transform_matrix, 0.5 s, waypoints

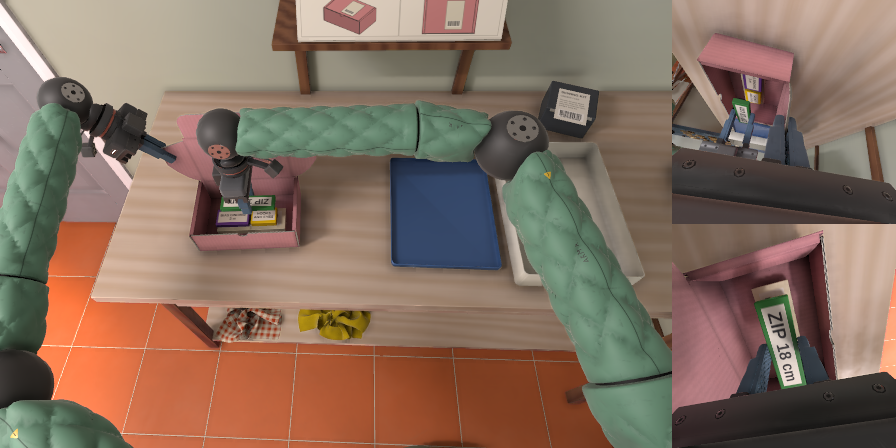R 806 194 104, 0 0 -100, -95 32 0, 34. L 936 324 167, -20 -62 -76, 95 -30 0, 2. Base. Camera 245 155 856, 50 -14 -86, -33 -94 -3
right matrix: -0.319 -0.948 -0.003 0.806 -0.948 0.319 0.000 0.194 0.001 0.003 -1.000 0.104; gripper: 0.034
left matrix: 0.230 0.953 -0.196 0.936 0.728 -0.302 -0.616 0.324 -0.646 -0.002 -0.763 0.167; gripper: 0.002
base: 0.000 0.000 0.000

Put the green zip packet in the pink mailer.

right matrix: -0.317 -0.949 0.004 0.816 -0.948 0.317 0.005 0.200 -0.005 -0.002 -1.000 0.051; gripper: 0.033
left matrix: 0.230 0.953 -0.195 0.936 0.730 -0.302 -0.613 0.323 -0.644 -0.001 -0.765 0.166; gripper: 0.000
